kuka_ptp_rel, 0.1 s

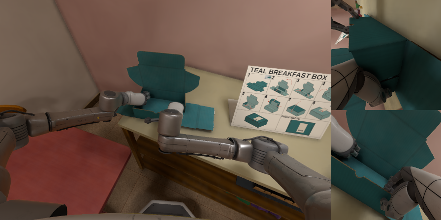R joints 39 20 -74 112 -5 -103 92, 541 -2 67, 17 -3 -98, 97 -18 17, 8, tips 18 45 128, 24 66 132, 6 73 133, -12 78 131. L joints 40 51 -73 85 -22 -2 13, 704 179 30, 83 -1 -55, 7 99 8, 0, tips 18 -44 132, 23 -58 135, 5 -58 134, -12 -58 130. Torso joints 771. Base. Head 4 52. Camera 126 5 662, 61 4 -79, 7 -100 0

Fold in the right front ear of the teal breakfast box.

R: PTP_REL {A1 0.08, A2 -0.13, A3 0.03, A4 -0.14, A5 0.04, A6 -0.01, A7 -0.02}
R: GRIP(0.0)
R: SET_thumb({thumb_x 1.2, thumb_y 8.9, thumb_z -3.1})
R: SET_index({index_x -0.8, index_y -8.9, index_z -2.1})
R: SET_middle({middle_x 0.0, middle_y -9.1, middle_z -1.0})
R: SET_ring({ring_x 0.0, ring_y -1.9, ring_z 0.0})
